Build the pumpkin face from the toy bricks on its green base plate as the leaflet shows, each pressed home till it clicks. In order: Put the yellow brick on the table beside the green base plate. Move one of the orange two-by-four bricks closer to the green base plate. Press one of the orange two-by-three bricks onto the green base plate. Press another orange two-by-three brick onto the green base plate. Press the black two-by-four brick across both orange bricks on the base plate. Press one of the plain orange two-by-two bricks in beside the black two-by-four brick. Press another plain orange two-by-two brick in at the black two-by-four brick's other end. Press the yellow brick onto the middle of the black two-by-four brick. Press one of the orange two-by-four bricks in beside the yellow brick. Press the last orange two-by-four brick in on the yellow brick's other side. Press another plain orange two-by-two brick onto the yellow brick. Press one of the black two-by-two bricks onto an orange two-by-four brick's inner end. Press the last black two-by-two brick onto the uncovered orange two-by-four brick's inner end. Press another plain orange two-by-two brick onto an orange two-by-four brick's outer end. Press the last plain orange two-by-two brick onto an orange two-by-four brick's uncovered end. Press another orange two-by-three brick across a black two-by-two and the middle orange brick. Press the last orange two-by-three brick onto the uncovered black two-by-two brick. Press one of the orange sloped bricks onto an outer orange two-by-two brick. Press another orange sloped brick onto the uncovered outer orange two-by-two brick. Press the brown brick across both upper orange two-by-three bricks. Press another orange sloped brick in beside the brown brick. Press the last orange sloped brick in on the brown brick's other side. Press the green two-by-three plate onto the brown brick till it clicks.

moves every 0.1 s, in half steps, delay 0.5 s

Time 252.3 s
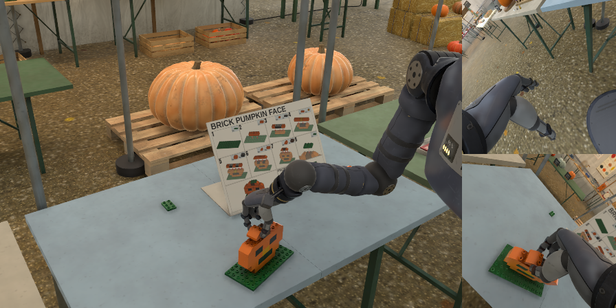C528 R517687493500600500422500563015t515525624i515565625m507545563r490543556l478542551e600664520 L597703379506600503598494517096t515512623i521394624m504394625r487393622l472396602e694630386

R502518501
R500520500
R500518500
hold
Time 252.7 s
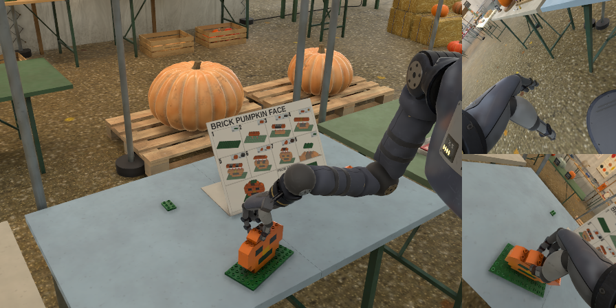C528 R517689493500600500422500563015t515525624i515565625m507545563r490543556l478542551e601664520 L597703379506600503598494517096t515512623i521394624m504394625r487393622l472396602e694630386

R502510501
R500506500
R500504500
hold
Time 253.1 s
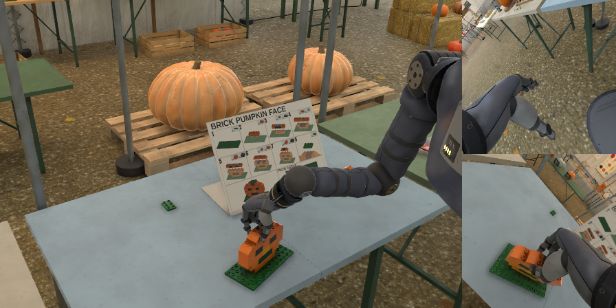C528 R517690493499600500422500563015t515525624i515565625m507545563r490543556l478542551e602664520 L597703378506600503598494517096t515512623i521394624m504394625r487393622l472396602e694630386

hold
Rt501519495i503482494
R500502500t500499500i500499500
Rt500499500i500501500
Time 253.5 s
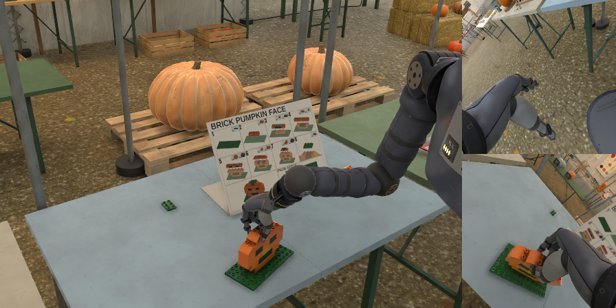C528 R517690493500600500422500563015t515525624i515565625m507545563r490543556l478542551e602664520 L597703379506600503598494517096t515512623i521394624m504394625r487393622l472396602e694630386

R502496501t500498500i500502500
R503472506500496500500t500497500i500503500e492496514
R506450517500494500500t500493500i500507500m500499503r500499502l500499501e490492526
R515452554500486500500t500491500i500512500m500500506r501496504l501498505
R528472594498478499500t500494500i500509500m500500506r500499505l500499504
R542490622498472499500m500500506r500499503l501498504
R550498631500468500500m500499505r500501504l501499504
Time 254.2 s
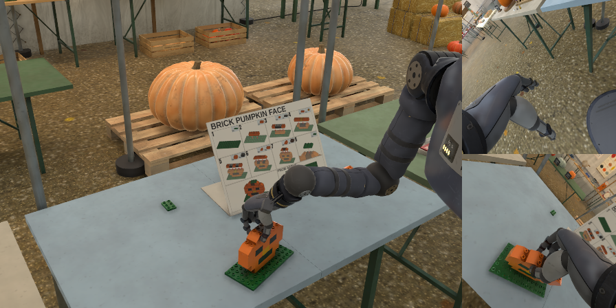C528 R517689493500600500422501562019t515522624i515568625m507545563r490543556l478542551e601664521 L597703379506600503598494517096t515512623i521394624m504394625r487393622l472396602e694630386

R555500632502464501500l501500504
R557500628500462500500m500500502r500501503
R559500623500460500500r500500502l500500502
R564502623500460500500
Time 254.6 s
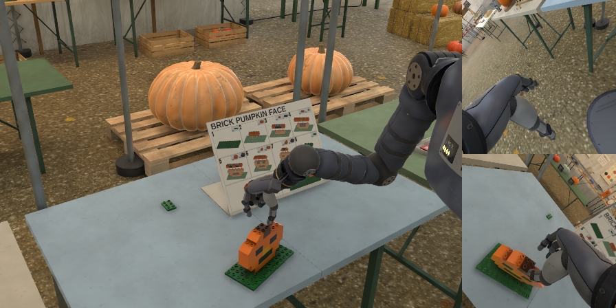C528 R520681503501600499416501555032t515515624i515578625m507544568r490541559l478540554e605660532 L597703378506600503598494517096t515512623i521394624m504394625r487393622l472396602e694630386

R568502621500460500500r500499501e590382544
R569500614499460502500r500499501e578404521
R569500605499462502500e559414513
R567500597500466500500e543426508
